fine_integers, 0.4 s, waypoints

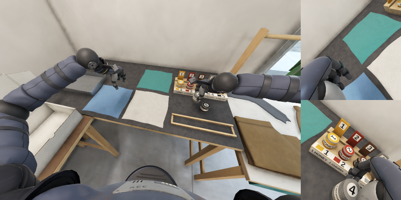R 537 -230 973, 6 -1 -100, 99 -14 6, 39, tips 15 19 124, 24 72 125, 6 73 125, -10 41 57, -22 41 52. L 551 216 1013, 0 0 -100, -95 32 0, 34, tips 15 -13 125, 15 -81 125, 6 -44 74, -10 -40 66, -22 -39 59. Base. Head 5 50. Camera 127 7 1391, 64 6 -77, 9 -100 0
53699,-23033,97261,23437,20269,599,3881,1527,1897,12420,2400,7210,12523,602,7345,12523,-1003,4116,5683,-2160,4109,5192,55105,21552,101306,18344,-25500,52,3424,1464,-1288,12468,1491,-8062,12516,607,-4363,7408,-998,-3989,6592,-2172,-3887,5920,0,0,0,863,8711

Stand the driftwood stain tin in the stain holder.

57107,-26476,99784,23505,20325,431,2406,1605,3839,11998,2280,6247,12318,549,6371,12279,-1022,4330,5573,-2154,4188,5119,55099,21524,101310,18345,-25504,51,3432,1465,-1305,12469,1498,-8102,12530,609,-4364,7418,-1001,-3994,6596,-2149,-3880,5921,-107,0,1,880,8716
